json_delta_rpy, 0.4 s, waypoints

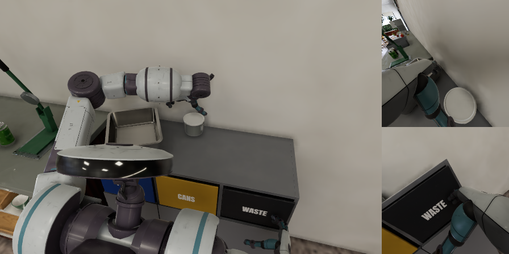R 429 -396 761, 54 71 -45, 79 -61 -1, 119, tips 21 -28 144, 30 145 144, 6 144 146. L 810 22 1057, 30 -8 -95, -24 -97 0, 119, tips 22 37 138, 30 -151 138, 6 -152 139. Camera -163 -262 1721, 77 21 -61, 26 -97 -1

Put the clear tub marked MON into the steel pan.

{"right": {"position": {"x": -0.7, "y": 0.0, "z": 0.1}, "thumb": {"thumb_x": 0.0, "thumb_y": 1.1, "thumb_z": 0.0}, "index": {"index_x": 0.0, "index_y": -1.1, "index_z": 1.0}, "middle": {"middle_x": 0.0, "middle_y": -0.2, "middle_z": 0.0}}, "left": {"position": {"x": 20.4, "y": -35.7, "z": -36.0}, "rotation": {"roll": -1.5, "pitch": -3.7, "yaw": 10.4}, "thumb": {"thumb_x": 0.1, "thumb_y": 0.5, "thumb_z": 0.2}, "index": {"index_x": 0.0, "index_y": -0.1, "index_z": -0.1}, "middle": {"middle_x": 0.0, "middle_y": -0.2, "middle_z": -0.1}}}
